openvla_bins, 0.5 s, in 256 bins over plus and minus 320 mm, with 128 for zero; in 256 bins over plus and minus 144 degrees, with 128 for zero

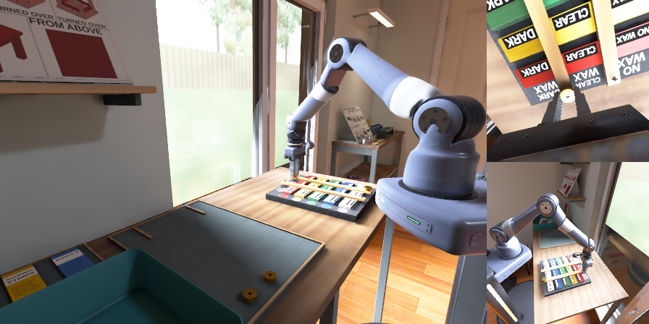R 227 49 1164, 1 97 24, -63 20 -75, 25. Base. Camera 395, -1 -97 -24

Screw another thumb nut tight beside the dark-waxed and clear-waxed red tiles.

128 128 128 128 134 130 93 128 128 128
